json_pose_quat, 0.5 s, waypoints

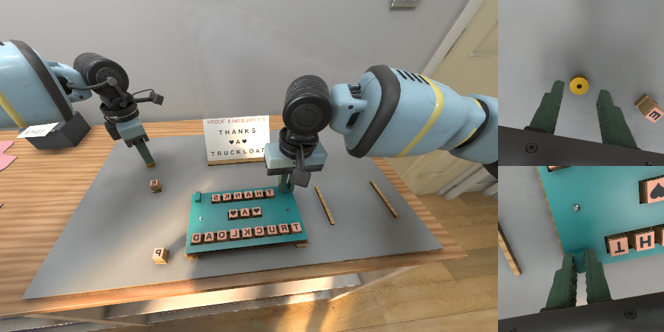R 479 -89 874, 0 0 -100, -11 99 0, 11. L 586 285 877, -1 0 -100, -81 -58 1, 37. Base. Head 0 47. Camera 220 0 1223, 68 0 -73, 0 -100 0
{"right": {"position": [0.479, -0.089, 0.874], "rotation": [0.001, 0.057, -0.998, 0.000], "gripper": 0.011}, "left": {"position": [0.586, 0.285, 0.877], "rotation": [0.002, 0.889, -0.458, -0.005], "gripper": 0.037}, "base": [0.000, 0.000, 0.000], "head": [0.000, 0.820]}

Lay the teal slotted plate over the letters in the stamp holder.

{"right": {"position": [0.479, -0.089, 0.868], "rotation": [0.002, 0.058, -0.998, -0.002], "gripper": 0.000}, "left": {"position": [0.586, 0.287, 0.865]}, "head": [-0.002, 0.820]}
